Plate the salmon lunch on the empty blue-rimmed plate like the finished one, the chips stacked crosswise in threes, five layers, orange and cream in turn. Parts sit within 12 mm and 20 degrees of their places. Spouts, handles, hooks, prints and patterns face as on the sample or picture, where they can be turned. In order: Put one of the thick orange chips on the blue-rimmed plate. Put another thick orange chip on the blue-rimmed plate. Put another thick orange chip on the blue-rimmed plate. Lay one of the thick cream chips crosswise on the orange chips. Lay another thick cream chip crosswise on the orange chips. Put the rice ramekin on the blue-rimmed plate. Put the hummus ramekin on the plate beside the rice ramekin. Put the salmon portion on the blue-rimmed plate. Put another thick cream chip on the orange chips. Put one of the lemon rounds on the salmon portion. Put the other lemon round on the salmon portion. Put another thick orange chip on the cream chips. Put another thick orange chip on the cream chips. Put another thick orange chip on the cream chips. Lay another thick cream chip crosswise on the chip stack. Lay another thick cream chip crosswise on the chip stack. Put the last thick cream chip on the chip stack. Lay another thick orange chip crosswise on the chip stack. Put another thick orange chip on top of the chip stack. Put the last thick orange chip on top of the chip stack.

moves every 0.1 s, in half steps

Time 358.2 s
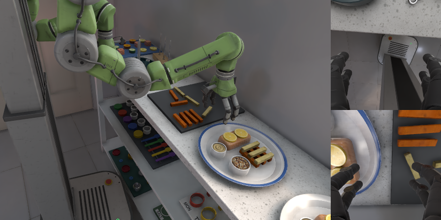C535 R560625430513599506449501586093t518445647i518554647m482553647r482446647e484585404 L446625496500600500556500417126t518574647i518426647m482426647r482574647e374581476

R420506556508500489500t500499500i500499500m500499500r500502500
R428512539507500491500t500502500
R446516523505500495500t500506500i500495500m500495500r500505500
R470512510t500503500i500499500m500501500r500499500
Rt500503500i500497500m500497500r500503500
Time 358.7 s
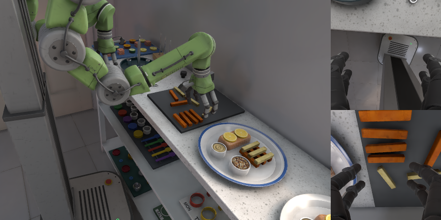C535 R547627437518598510450501586085t518448647i518550647m482549647r482450647e469590402 L446625496500600500556500417126t518574647i518426647m482426647r482574647e374581476

R498502500t500500499i500502500m500503500r500498500
hold
Rt500499500r500498500
hold
R500500500
R500514500500502498500
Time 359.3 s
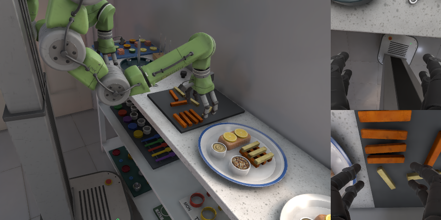C535 R547628437518598510450500586087t518448647i518551647m482551647r482449647e469590402 L446625496500600500556500417126t518574647i518426647m482426647r482574647e374581476

R500528500
R500530500
R502522500502500500500
R500512500
hold
